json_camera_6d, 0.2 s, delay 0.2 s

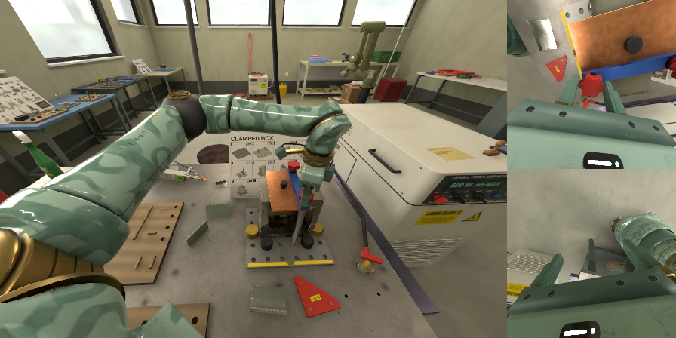R 506 402 64, -1 80 60, -85 31 -43, 110. L 147 75 474, -1 79 61, 40 -56 73, 44. Base. Head 33 37. Camera 612, 0 -80 -60
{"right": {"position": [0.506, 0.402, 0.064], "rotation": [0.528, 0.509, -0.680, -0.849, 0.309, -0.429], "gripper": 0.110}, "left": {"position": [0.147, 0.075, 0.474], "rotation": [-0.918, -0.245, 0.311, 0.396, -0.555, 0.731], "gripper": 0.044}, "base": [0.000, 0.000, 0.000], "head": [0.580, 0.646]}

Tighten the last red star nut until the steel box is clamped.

{"right": {"position": [0.506, 0.402, 0.064], "rotation": [0.528, 0.509, -0.680, -0.849, 0.309, -0.429], "gripper": 0.110}, "left": {"position": [0.147, 0.075, 0.474], "rotation": [-0.699, -0.438, 0.566, 0.715, -0.423, 0.556], "gripper": 0.031}, "base": [0.000, 0.000, 0.000], "head": [0.580, 0.646]}
